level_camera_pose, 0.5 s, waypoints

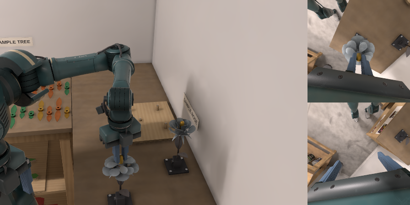R -265 559 432, 0 100 0, 47 0 88, 110. L -56 687 728, 1 100 0, 85 -1 53, 15. Base. Camera 1800, 4 55 83, 100 -6 0
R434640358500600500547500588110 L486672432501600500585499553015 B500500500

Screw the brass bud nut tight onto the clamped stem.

L486672432501600500591499541008
